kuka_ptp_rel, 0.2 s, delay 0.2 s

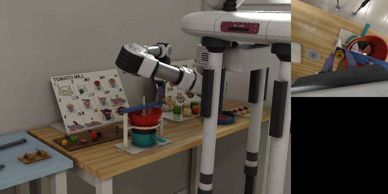R joints -73 108 72 141 65 87 -101, 525 -11 203, 0 0 -100, -52 86 0, 36. Torso joints 686. Base. Camera -654 1184 622, 71 -66 -24, -68 -74 1

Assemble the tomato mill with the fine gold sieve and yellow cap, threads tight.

PTP_REL {A1 -0.05, A2 0.04, A3 0.00, A4 0.05, A5 0.07, A6 -0.09, A7 -0.26}
GRIP(0.0)
